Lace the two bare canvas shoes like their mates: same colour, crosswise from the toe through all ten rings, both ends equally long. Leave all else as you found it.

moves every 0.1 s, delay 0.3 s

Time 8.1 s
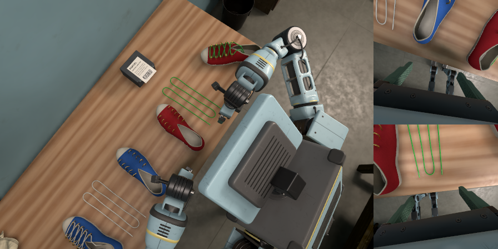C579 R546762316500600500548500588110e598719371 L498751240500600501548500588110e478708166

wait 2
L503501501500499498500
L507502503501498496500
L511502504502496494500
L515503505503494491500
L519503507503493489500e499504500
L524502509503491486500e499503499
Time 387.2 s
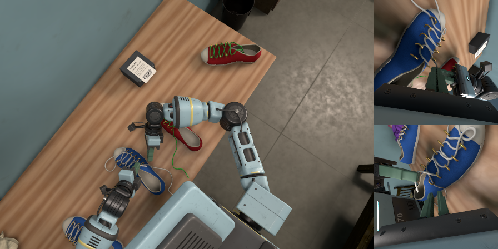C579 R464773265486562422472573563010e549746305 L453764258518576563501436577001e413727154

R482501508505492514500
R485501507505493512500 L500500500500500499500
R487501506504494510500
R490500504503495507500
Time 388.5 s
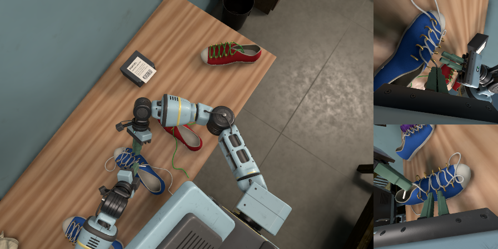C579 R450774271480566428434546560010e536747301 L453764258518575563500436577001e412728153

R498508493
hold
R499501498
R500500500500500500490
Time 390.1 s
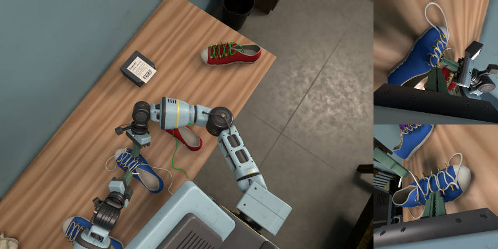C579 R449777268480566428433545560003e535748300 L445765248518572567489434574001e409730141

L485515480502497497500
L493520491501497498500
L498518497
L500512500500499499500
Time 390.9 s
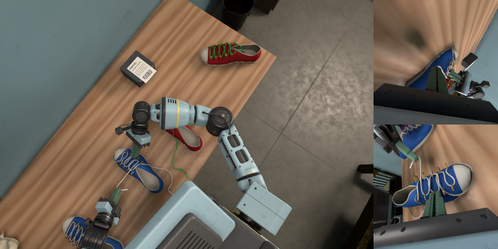C579 R449777269480566428434545560003e535748300 L433775233518567572476432569001e407739118

R502496505 L499499509501499499500
R503491509500500500514 L499498510501498498500
R503487504505504500500 L500498510501498498500
R504486494511508501500 L500498510501498498500
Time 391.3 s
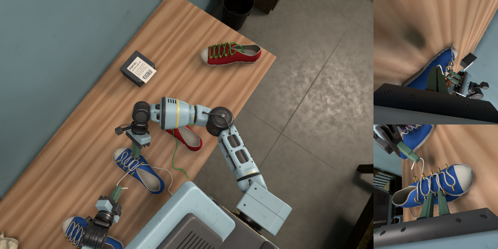C579 R449777269481566428433545559012e535748300 L433775236518566573474432568001e407739119

R504487486514510502500 L499498509501498499500
R503488483514510502500 L499498509501498499500
R502489482514510502500 L499498510501498498500
R502489482514510502500 L499498510501498498500
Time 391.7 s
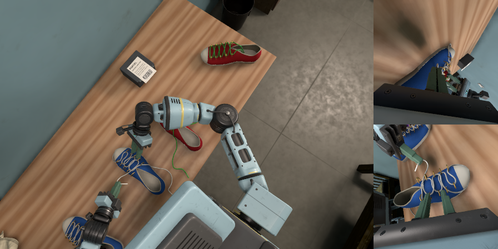C579 R450772269476572435437540567026e539745303 L433774240518565574470432567001e407740123

R502489482514510502500 L500498510501498498500e500498508
R502488481514511501500 L500499509
R503489481514511501500 L502499508501499499500
R503489482514510501500 L504499507
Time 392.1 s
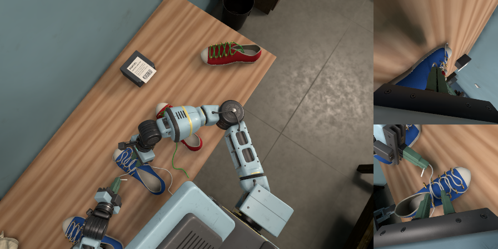C579 R452767261463584460450518584026e543738305 L433773245517563576466431564001e407741126

R502490485512508502500e487478495 L504499505
R501493488510507502500e488482495 L503500504
R499499492506505500500 L503500503
R497504496503502499500 L502500501
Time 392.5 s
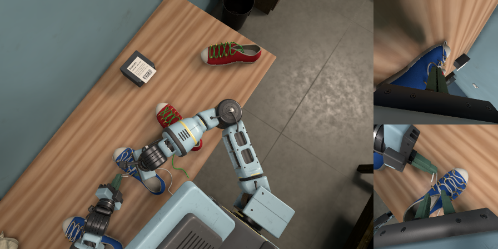C579 R453762253457589485463498593026e539729304 L434773248517562577464431563001e408741130

hold
R500502500
hold
R500500500
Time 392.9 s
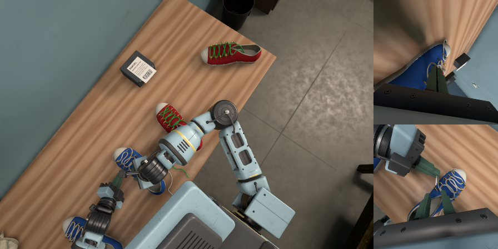C579 R452762250455589496469489595026e534724302 L435773249517562577464431563001e408741131

hold
Le499489501
L501500501e498478501
Le499477502
Le500477503
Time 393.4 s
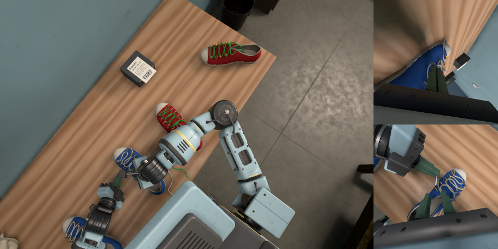C579 R452762250455589495469489594026e534724302 L435773249517562577464431563001e408741131

Le500477502
Le501479503
hold
hold
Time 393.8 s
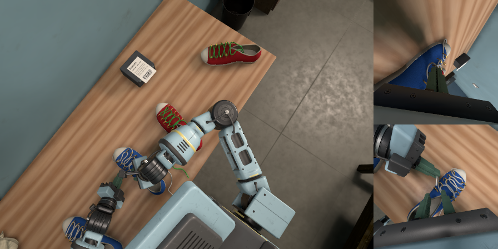C579 R452762250455589495469489594026e534724302 L435773249517562577464431563001e407731132

hold
L499500500
hold
hold
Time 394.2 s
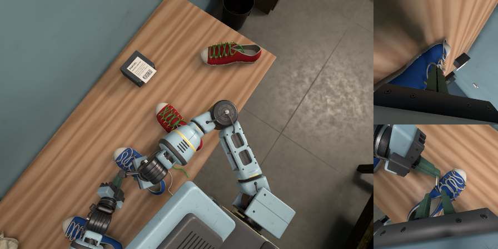C579 R452762250455589495469490594026e534724302 L435773249517562577464431563001e407726133

R500500500500500501494 L502500499499499502500
L503501498499498505500
R500501500500500501500 L506501499499498506500e501495505
R499502500500500502500 L507500500499498505500e501493505
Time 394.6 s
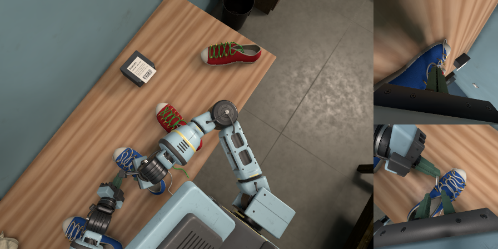C579 R452762250455589495469490594026e534724302 L435773249517562577464431563001e407726133

R499502500500500502500 L507500501499498502500
R500502500500499503500 L507501500500498498500
R500503499500499503500 L506502500501499492500
R499503499500499504500 L504501500501498488500
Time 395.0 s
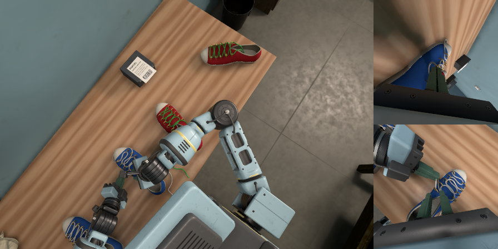C579 R452762250453588495469489594020e535725302 L437773248510564576468430563001e408724134

R499503499500499504500 L503502500501497485500
R500503500500499503500 L504503500501497483500
R500503500500499503500 L504502500501497482500
R499503500500500503500 L504502499502497482500
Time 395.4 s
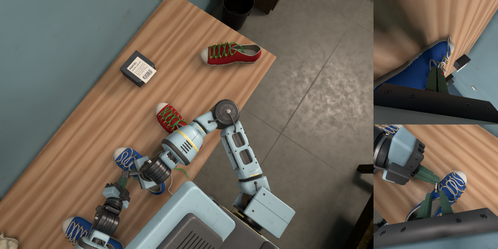C579 R452764250449586495468487594020e536726303 L440774249514563577459433562001e408726134

R499502500500500502500 L504503499502497483500
R500501499500499502500 L504503500501497484500e500513496
R500501499 L504502500501498486500e500511497
R500501500500500501500 L503502500501498488500
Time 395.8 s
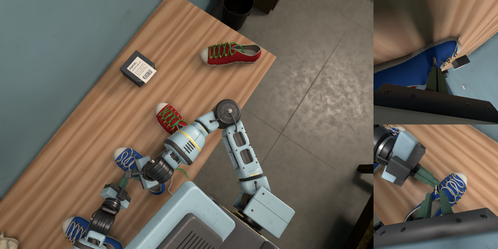C579 R452765250446584494468486594020e538728303 L441775249525557578442444559001e407732131

L501502499501499492500
L501500500500499496500
L501500500500500498500
hold
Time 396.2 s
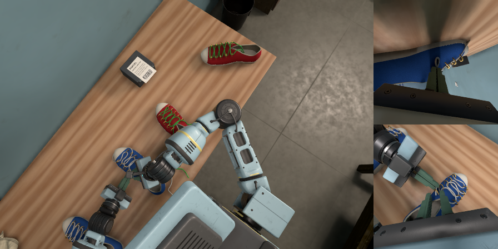C579 R451765249443582494468485593020e539729304 L443776248535548581427460555001e407737130

hold
hold
hold
R499501500500500503491
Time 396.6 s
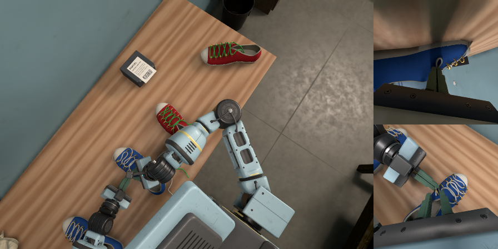C579 R451765249443582494468485593020e539729304 L444776248537546581425463555001e407739129

R499502500500501505500
R499504500499502509500
R499505500499503512500
R499505499499503514500
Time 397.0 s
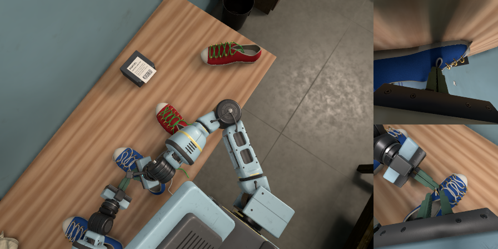C579 R451766249442581494468484593016e539730304 L444776248537546581425463555001e407739129

R499505499498502514500
R499504499498502511500
R499503500499502508500
R498503499500501505500
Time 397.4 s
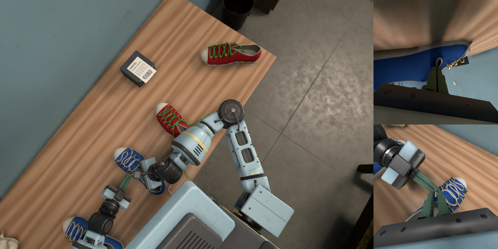C579 R451767249429570495475481595011e544736305 L444776248537546581425463555001e407739129

R497504500500500503500
R496503500
R496503500
hold
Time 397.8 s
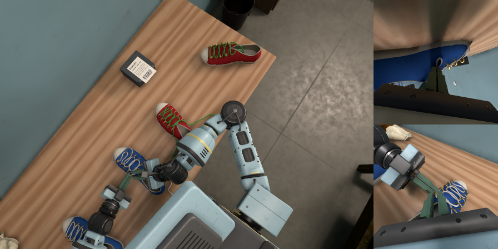C579 R450769249420560496479479596011e547742305 L444776248537546581425463555001e407739129

hold
R500500500500500500489
hold
hold
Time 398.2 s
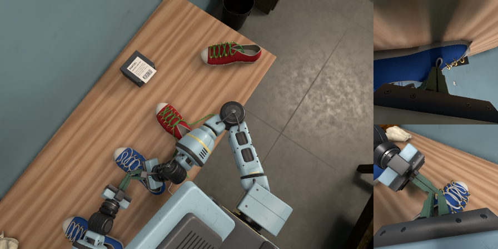C579 R449770249419559495479479596011e547743305 L444776248537546581425463555001e407739129

hold
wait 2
L500500500500500500510
L500500500500500500507
hold
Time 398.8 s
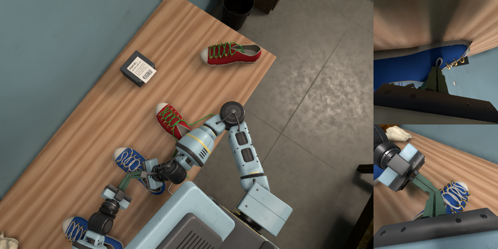C579 R449770249420559495479479596003e547743305 L444776248537546581425463555001e407739129

hold
R500500499500501499500 L499499498
R501499499501503499500 L498498495
R503497499503506497500 L497495492
R505496498504510495500e479489495 L497492490500501499500
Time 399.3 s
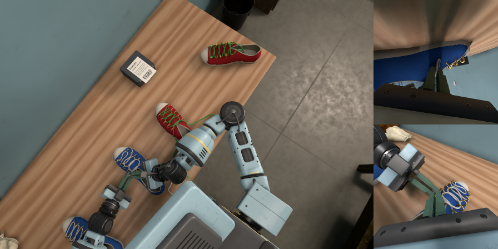C579 R448770249420559495479479596003e547743305 L444776248537546581425463555006e407739129

R505496497505512494500 L499490492499503499512
R506496498506513493500 L503489497498506498500
R508492500503508493500 L506486501497509496500
R509485501499498495500 L509484503497511495500
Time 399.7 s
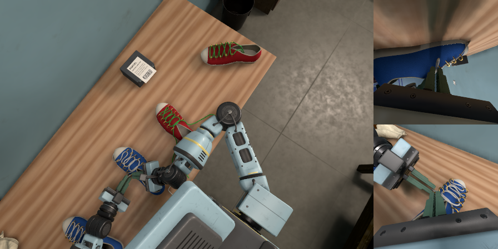C579 R450769248422563505487476596003e541741304 L442774245537546581425463555006e407739125

R509483503496491495500 L510483503498511496500
R507484505494489495500 L509484503498510496500
R504486505494489496500 L507488503498509497500
R502488505495490497500 L507492504499506498500
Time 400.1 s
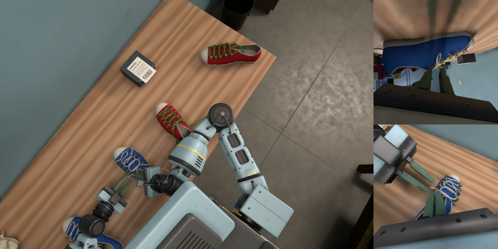C579 R452766248429568517496472596003e535736302 L444769244548546575430468564018e407742128

R501492504496492497500 L506496504499504498500
R501495502497495498500 L505501504
R501498501 L503502503
R500499500500499500500 L501501501
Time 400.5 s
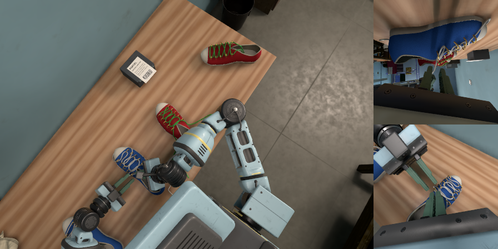C579 R455759250433574498477482596003e544732305 L448762246561545565439474575018e408743133

hold
R500500500
hold
L501501502500499500496
